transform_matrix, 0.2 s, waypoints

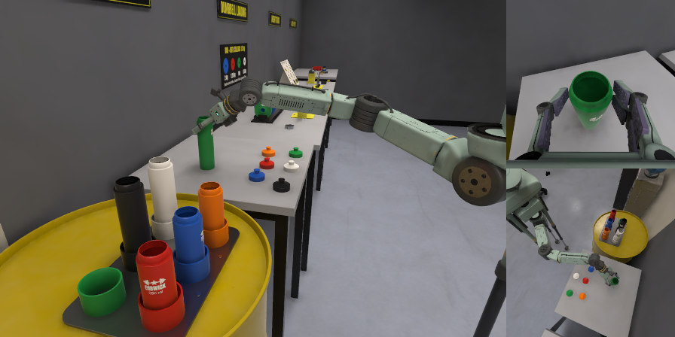R 1058 -26 153, 81 -3 -59, -3 -100 0, 74. Base. Camera 342 811 452, 48 -79 -39, -85 -52 0
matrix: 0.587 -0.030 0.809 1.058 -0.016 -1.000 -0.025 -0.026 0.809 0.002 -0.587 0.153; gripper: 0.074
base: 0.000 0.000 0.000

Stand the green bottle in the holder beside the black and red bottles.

matrix: 0.591 -0.031 0.806 1.058 -0.018 -1.000 -0.025 -0.026 0.807 0.000 -0.591 0.144; gripper: 0.040
